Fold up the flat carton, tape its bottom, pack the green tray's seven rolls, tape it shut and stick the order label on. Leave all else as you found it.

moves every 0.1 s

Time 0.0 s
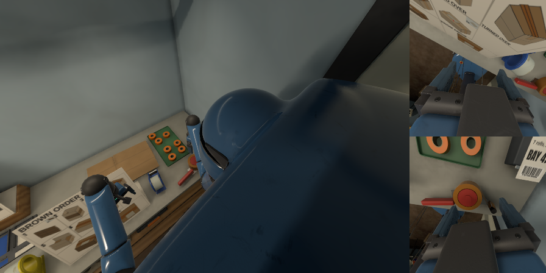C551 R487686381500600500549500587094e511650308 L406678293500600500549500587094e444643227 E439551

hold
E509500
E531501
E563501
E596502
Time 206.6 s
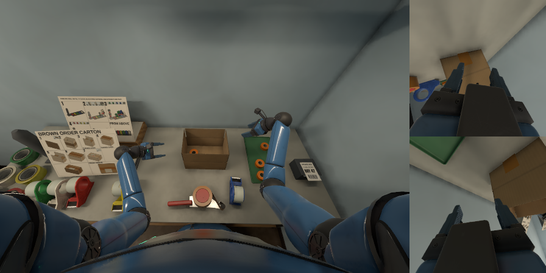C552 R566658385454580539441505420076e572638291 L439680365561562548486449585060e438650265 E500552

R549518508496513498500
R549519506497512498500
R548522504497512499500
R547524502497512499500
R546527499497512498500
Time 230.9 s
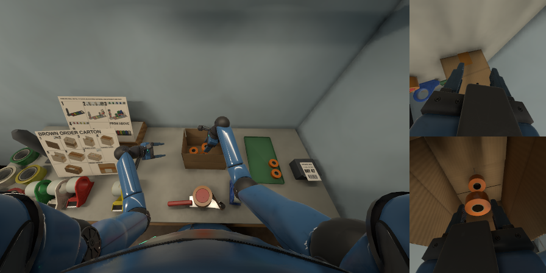C552 R504681369467595502496501400057e544638292 L439680365561562548486449585060e438650265 E500552

R491538500500498495500
R496532499500499497500
R499526498
R500517498500500499514
R500507499500500499512
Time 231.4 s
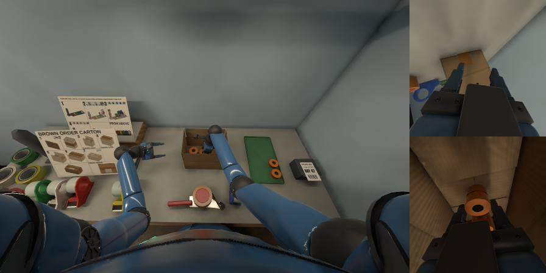C552 R501697369473596500498500400057e541637292 L439680365561562548486449585060e438650265 E500552

hold
hold
hold
hold
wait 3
R503477502501501501507
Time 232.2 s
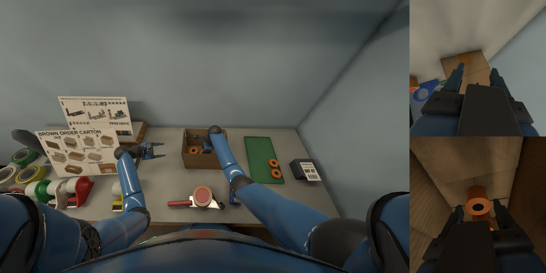C552 R501697369473596500498500400069e541637292 L439680365561562548486449585060e438650265 E500552

R506455504501502502500
R512449504501504503500
R519451504501506504500
R526454503501508506500
R532458502502510506500
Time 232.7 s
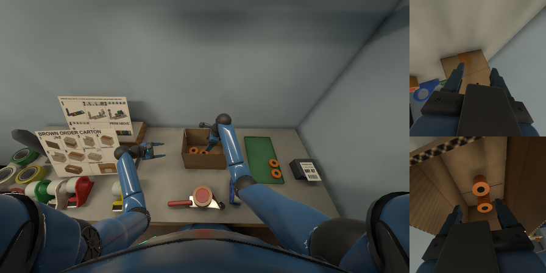C552 R509672371467594506489502401076e546638292 L439680365561562548486449585060e438650265 E500552

R537464500503510506500
R541468498503511506500
R545474497503511505500
R548481496503511504500
R551490496503512502500
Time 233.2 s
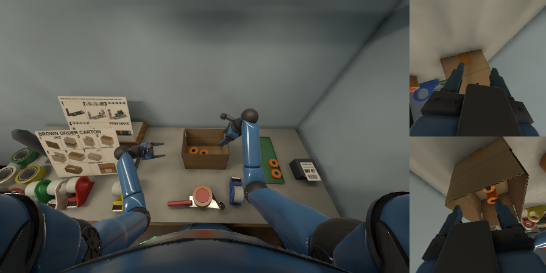C552 R532656370460590519468506405076e556641288 L439680365561562548486449585060e438650265 E500552

R553497498501512500500
R554504499499512498500
R553509499498512497500
R553513498497512496500
R553515497496512495500
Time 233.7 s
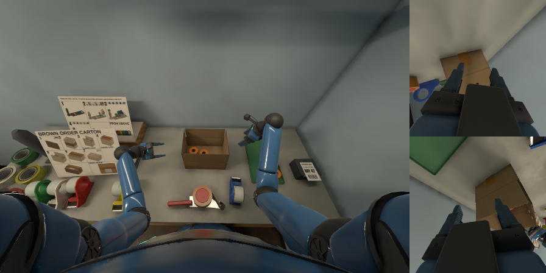C552 R561659369468591527448507415076e565643284 L439680365561562548486449585060e438650265 E500552

R552516496495511495500
R552517494495511495500
R551518491494511495500
R550519489494511495500
R549520487494511495500
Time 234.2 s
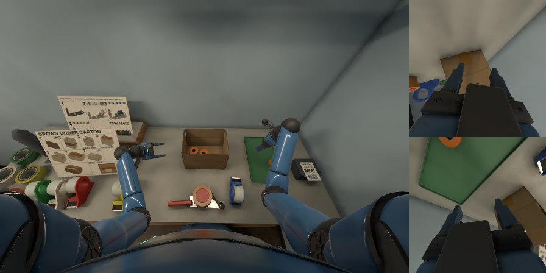C552 R590669365481596522431503427076e573642283 L439680365561562548486449585060e438650265 E500552

R548521485493510495500
R546523483493509495500
R543526481493509495500
R537530481493508496500
R530531483494506497500
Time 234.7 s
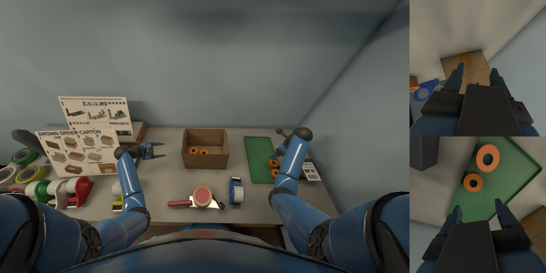C552 R614683356492599511420500440076e579642281 L439680365561562548486449585060e438650265 E500552

R517520490
R505507497499501499500
hold
hold
hold
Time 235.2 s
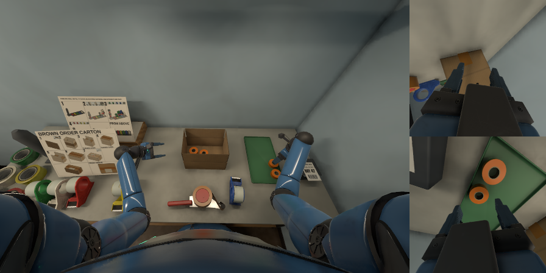C552 R618688353494599509418500443076e580641281 L439680365561562548486449585060e438650265 E500552

hold
R498513500
R496526501
R496529501
R497525501
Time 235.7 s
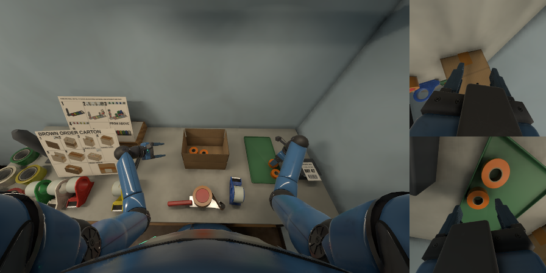C552 R617697353494599508418500443076e579642280 L439680365561562548486449585060e438650265 E500552

R498521500
R499516500
R500509500
hold
hold
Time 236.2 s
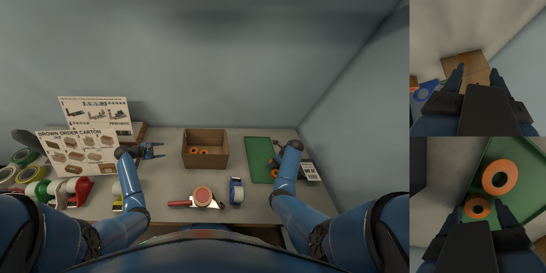C552 R617704353494599509418500443076e579642280 L439680365561562548486449585060e438650265 E500552

R500499500500500500473
hold
hold
hold
hold
hold
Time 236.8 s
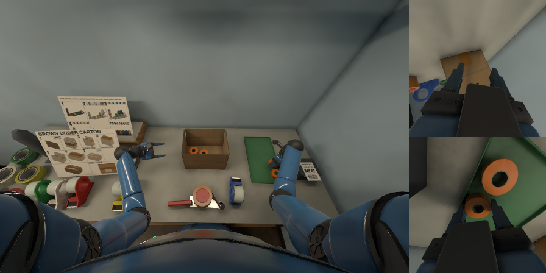C552 R617704353494599509418500443058e579642280 L439680365561562548486449585060e438650265 E500552

R499497500
R493481504501498500500
R485464509502496500500
R475460513503493500500
R467464515503491500500
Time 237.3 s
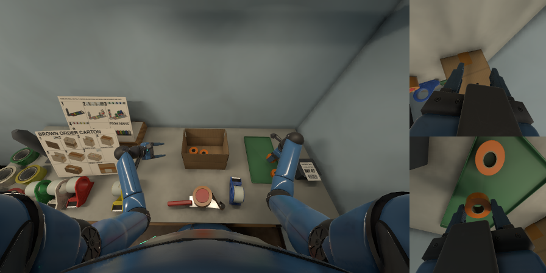C552 R608690358493599512423503436057e577643280 L439680365561562548486449585060e438650265 E500552

R460469517503490500500
R457472518504489500500
R456474517505489500500
R455474515506489500500
R455473514506489500500
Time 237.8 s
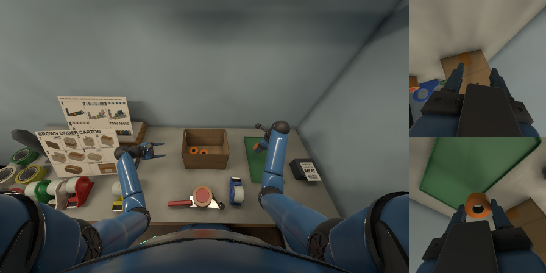C552 R584675367491598519438510422057e569643283 L439680365561562548486449585060e438650265 E500552

R456471514506489500500
R457468513506490500500
R458468512506491499500
R457470511506491498500
R455473509505491498500
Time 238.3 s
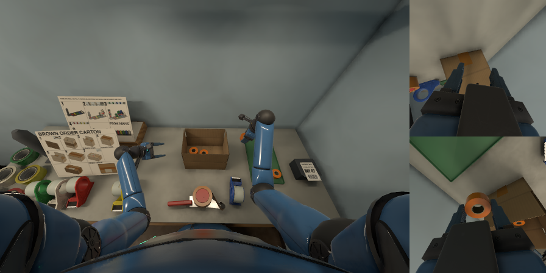C552 R560658374490595528453521414057e561642287 L439680365561562548486449585060e438650265 E500552

R452479507504491497500
R450484506503490496500
R449491503501489496500
R451497501500490497500
R470499500500494498500
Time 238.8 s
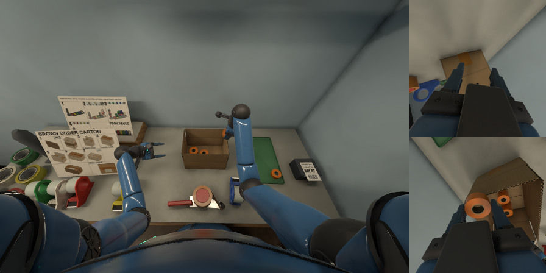C552 R534653376491595529471526408057e551639291 L439680365561562548486449585060e438650265 E500552

R491499500
hold
hold
hold
hold
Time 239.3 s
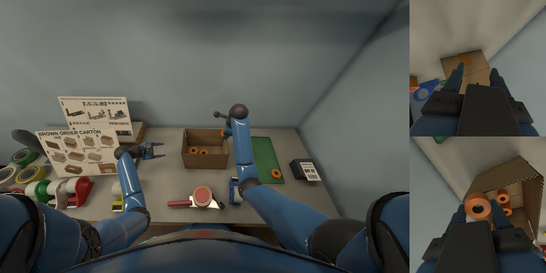C552 R533653376491595529472526408057e549639291 L439680365561562548486449585060e438650265 E500552

hold
hold
R501499499
hold
hold
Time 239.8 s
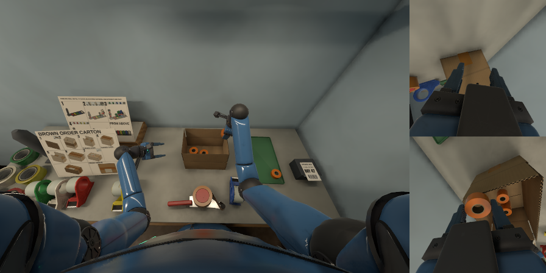C552 R534652376491595529472526408057e549639291 L439680365561562548486449585060e438650265 E500552

R480509498498494498500
R462520496495489496500
R462531494493489496500
R471540493491489498500
R483548492490491500500
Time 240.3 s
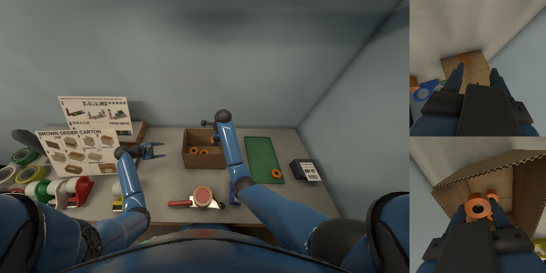C552 R519668373492598516491515402057e544638292 L439680365561562548486449585060e439650265 E500552

R492551492490493501500
R498552492492495501500
R500549493494497501500
R501544494496498501500
R501537495497499501500
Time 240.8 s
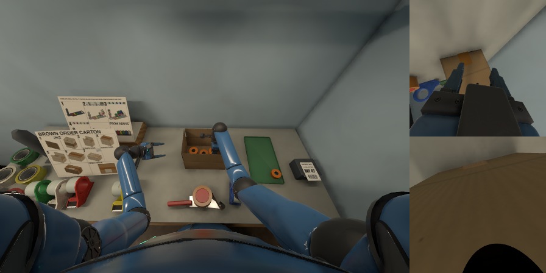C552 R517695369490599502498501400057e544638291 L439680365561563548486449585060e438650265 E500552

R502529495
R502522497500500500514
R501512498500500500511
hold
hold
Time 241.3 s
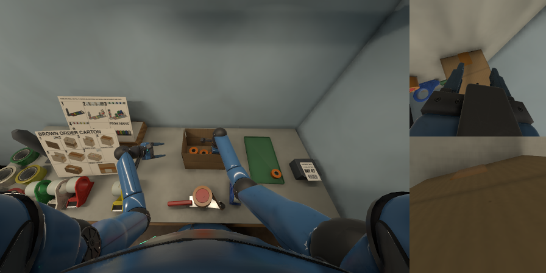C552 R517703368489599501498500400061e544638291 L439680365561562548486449585060e438650265 E500552

hold
hold
hold
hold
R499478501501499499508
R498456502503498499500
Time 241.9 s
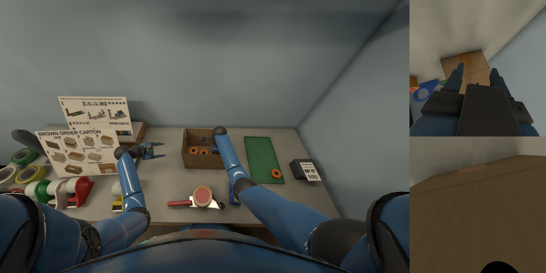C552 R517699368490599501498501400068e544639290 L439680365561562548486449585060e438650265 E500552

R498448502505498499500
R498449500507498498500
R501449499510498498500
R505450498512498498500
R513453498512500500500
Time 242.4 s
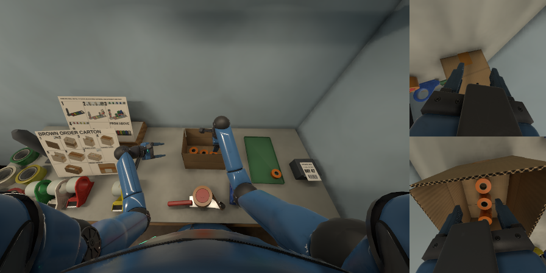C552 R518669369492598520502520402076e544641286 L439680365561562548486449585060e438650265 E500552

R521456498511501503500
R531463497508503504500
R538470496507504505500
R543481495506505506500
R546491494506505507500
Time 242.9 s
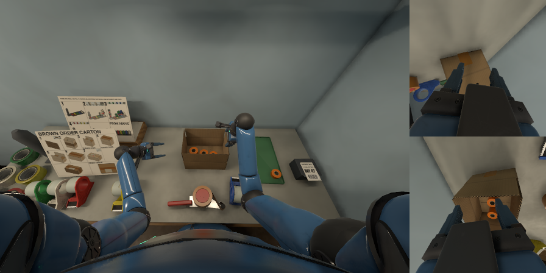C552 R538653367485592535493534406076e552644282 L439680365561562548486449585060e438650265 E500552

R546503493507506506500
R545513492507506504500
R544520490505506502500
R544523489503507500500
R543525489501506498500
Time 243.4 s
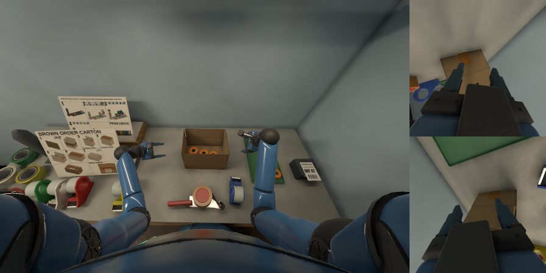C552 R562662362485588545480542412076e560650268 L439679365561562548486448585060e438650265 E500552

R543525488498505497500
R544523486495505497500
R546522485493504497500
R546520483490503497500
R546517481489502497500
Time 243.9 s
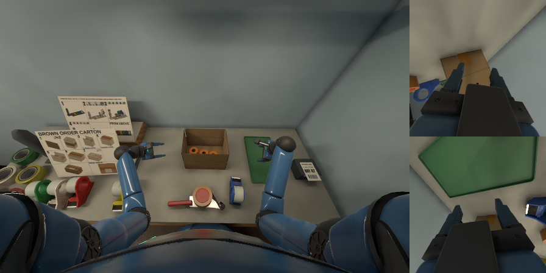C552 R587674353492594534476532408076e564650264 L439680365561562548486449585060e438650265 E500552

R545515479488502498500
R544514476486501499500
R543513474485501500500
R541514473486501501500
R535519475488501502500
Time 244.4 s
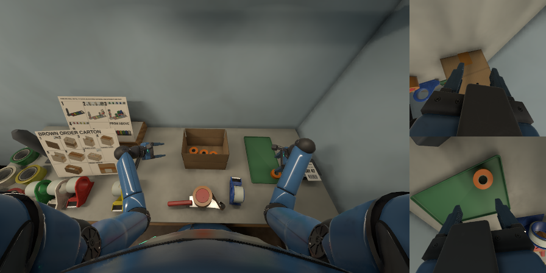C552 R611683340492599510474508404076e573648269 L439680365561562548486449585060e438650265 E500552

R528522478489500502500
R515515487
R504504496498500500500
R500499499
hold
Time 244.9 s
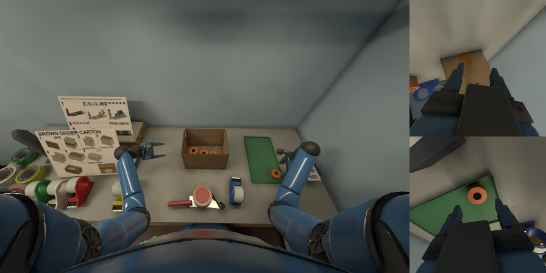C552 R616688335490599503474500403076e576647270 L439680365561562548486449585060e438650265 E500552

hold
hold
R499514501
R498527502
R497529501
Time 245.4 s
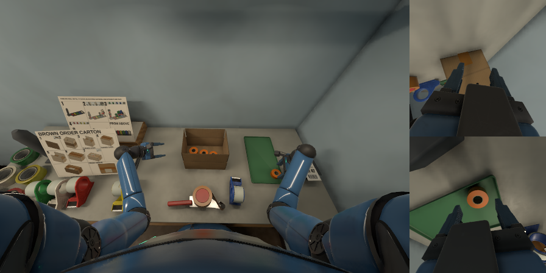C552 R616696335490599502474500403076e576647270 L439680365561562548486449585060e438650265 E500552

R498525501
R499521500
R499517500
R500509499
R500503499
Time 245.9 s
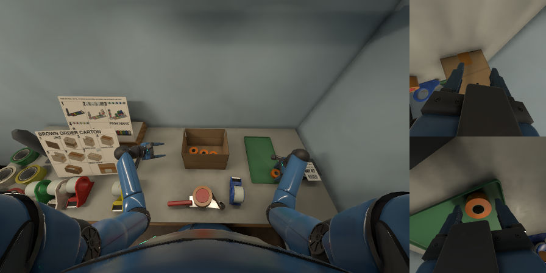C552 R615704336490599502474500403076e575647269 L439680365561562548486449585060e438650265 E500552

R500500500
R500499500500500500472
R500499500
hold
hold
hold
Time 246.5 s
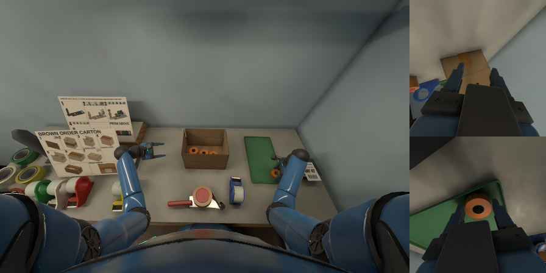C552 R615704336490599502474500403058e575647269 L439680365561562548486449585060e438650265 E500552

hold
hold
hold
R499497501
R494481504502500500500
R487464508503499499500
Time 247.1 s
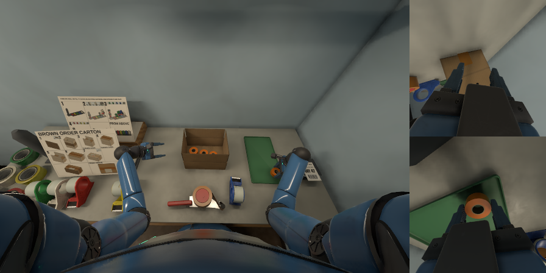C552 R613699337491599505474502403057e574648268 L439680365561563548486449585060e438650265 E500552

R478459511504499498500
R471462514505499498500
R465466516507498499500
R461470517508497499500
R459472517508496499500
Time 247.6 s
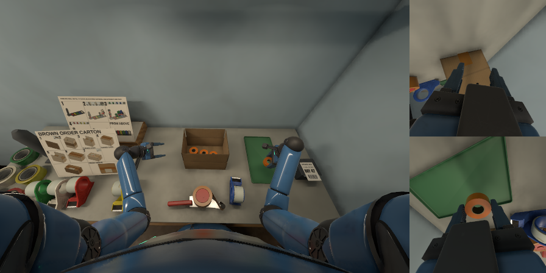C552 R598681344494599515478513403057e569649267 L439680365561562548486449585060e438650265 E500552

R458473517507496499500
R457474517507496500500
R457475517508496500500
R457475517507496500500
R457475517506496500500
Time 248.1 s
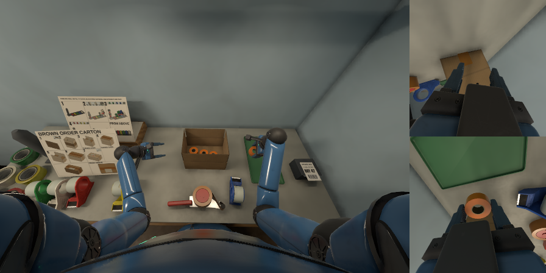C552 R572665355494596529486528405057e563649269 L439680365561562548486449585060e438650265 E500552

R456476517506495500500
R456477516506495500500
R455478515505495501500
R454481515503495501500
R452485515502496501500
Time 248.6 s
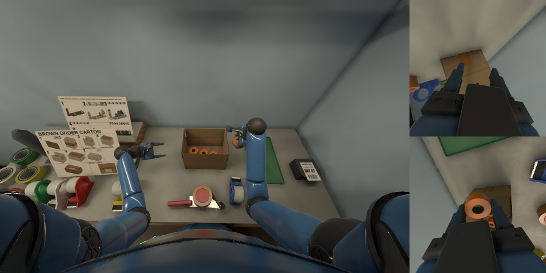C552 R547654363491593536494535407057e556647277 L439680365561562548486449585060e438650265 E500552

R455490514500496501500
R472495508
R491498502
hold
hold
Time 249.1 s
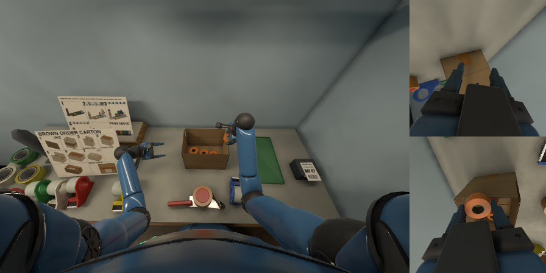C552 R537652366489593535497535406057e552644281 L439680365561562548486449585060e438650265 E500552

hold
hold
R481505505497499500500
R464512510494498501500
R462522510490497500500
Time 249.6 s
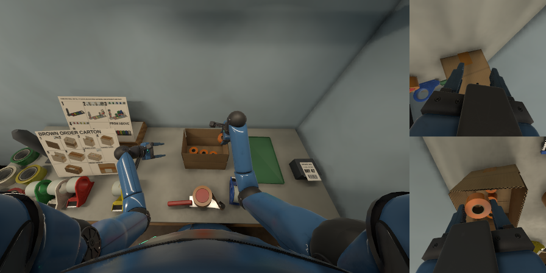C552 R527656369488595529498529404057e549643285 L439680365561562548486448585060e438650265 E500552

R468533508488498500500
R477541505487500500500
R485547501487500500500
R492549498489501500500
R496548496492501499500
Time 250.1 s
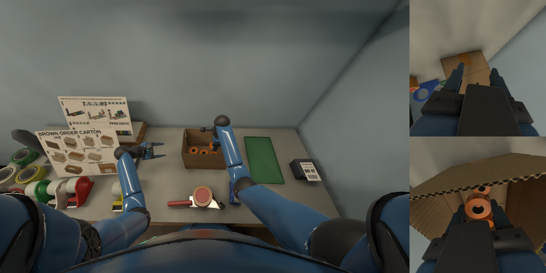C552 R517680370489599506499506400057e544638291 L439680365561563548486449585060e438650265 E500552

R499543496494501499500
R500536496496501500500
R501528496
R501521497499500500514
R501511498500500500512
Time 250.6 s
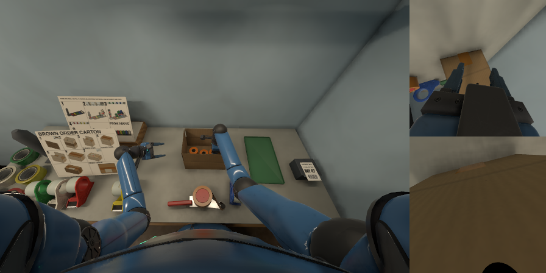C552 R517697369489599500498500400058e544638291 L439680365561562548486449585060e438650265 E500552

hold
hold
R500500500
hold
hold
R498479501500496499500
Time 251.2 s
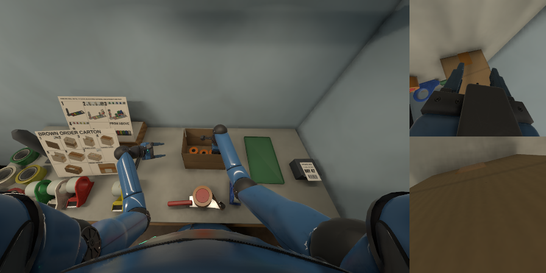C552 R517696368490599500498500400069e544638291 L439680365561562548486449585060e438650265 E500552

R496458502501493498500
R493455502503489497500
R491463500504486495500
R491471499504485495500
R491478499503484495500
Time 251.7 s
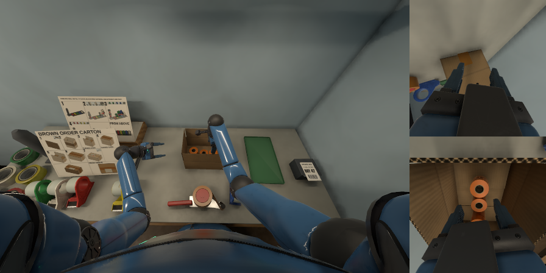C552 R513676369496600505522506403069e541637292 L439680365561562548486449585060e438650265 E500552

R491483499503483494500
R492487500504484494500
R492489500504484495500
R492490500504484495500
R492490501504484494500
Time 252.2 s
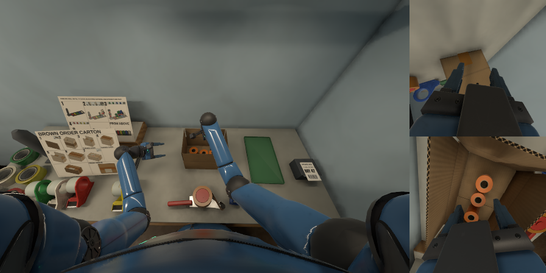C552 R509670369504599513552509415069e537636292 L439680365561562548486449585060e438650265 E500552

R493491501504484494500
R494490501504483495500
R496489502504484495525
R499487503505484495500
R502486503506484495500
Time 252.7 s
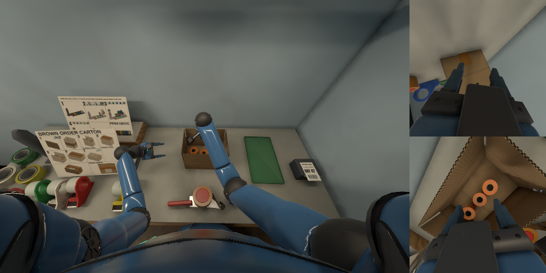C552 R506664370508597522575508434069e534636290 L439680365561562548486449585060e438650265 E500552

R506485503506484496500
R508484502506484496500
R508484501507485496500
R508485499507485496500
R507486497506484496500
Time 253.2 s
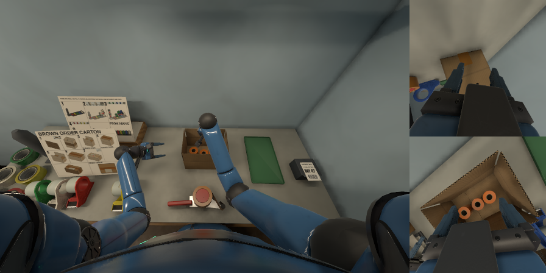C552 R511655371507592538593508464094e536639286 L439680365561562548486449585060e438650265 E500552

R506486496505484495500
R505487495505484494500
R505486494506484495500
R505486493506485495500
R504487493505486495500
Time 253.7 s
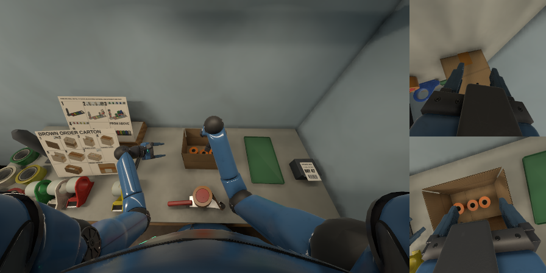C552 R513647368502587549600501494094e539643281 L439680365561562548486449585060e438650265 E500552

R502492495503491497500
hold
hold
hold
R500500500
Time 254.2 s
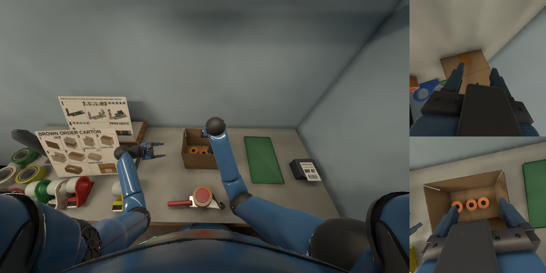C552 R514646367501587550600499499094e540644280 L439680365561562548486449585060e438650265 E500552

B500498500
B498491499
B495480499
B492470499
B491466498
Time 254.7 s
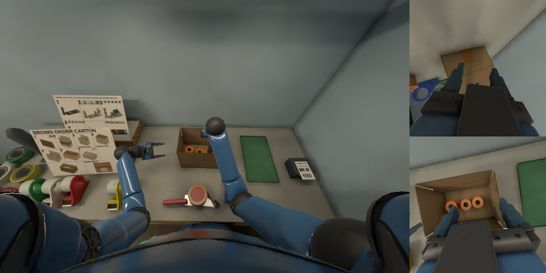C552 R514646367502587550600499499094e539644280 L439680365562562548486449585060e438650265 E500552

B491470498
B494481499
hold
hold
hold
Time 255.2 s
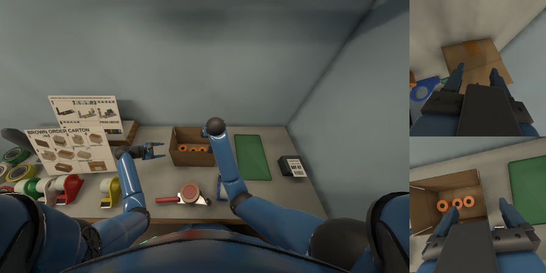C552 R514646367501586550600499499094e541644280 L439680365561562548486449585060e439650265 E500552

hold
hold
hold
hold
hold
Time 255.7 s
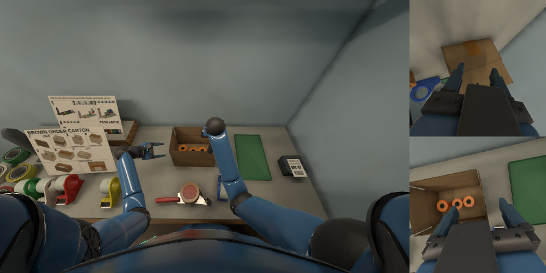C552 R513646367501586550600500499094e538644280 L438679365561563548486448584060e437650266 E500552

hold
hold
R500502500 L500502500
R502507499e500508500 L502507499e500508500
R503515499e500516501 L502514499e500516500
